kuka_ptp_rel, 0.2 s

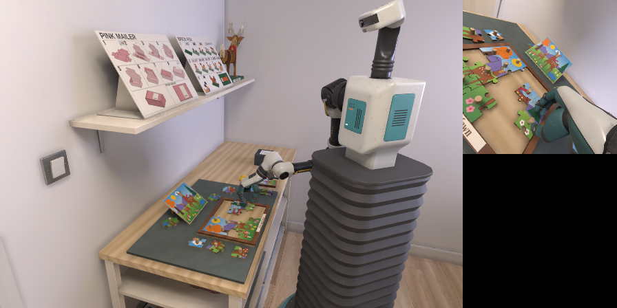R joints -24 12 116 -9 -59 32, 319 -316 62, 1 -2 -100, 93 -37 2, 22, tips 15 28 125, 24 65 125, 6 65 126, -10 41 64, -21 38 58. Torso joints 431. Base. Camera 784 775 742, -31 -88 -36, -95 32 1

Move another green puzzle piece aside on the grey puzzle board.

PTP_REL {A1 6.00, A2 1.39, A3 -4.59, A4 -3.54, A5 -5.46, A6 10.49}
GRIP(21.4)
SET_ring({ring_x 0.0, ring_y -1.1, ring_z 2.0})
SET_little({little_x -0.3, little_y 1.0, little_z 0.7})
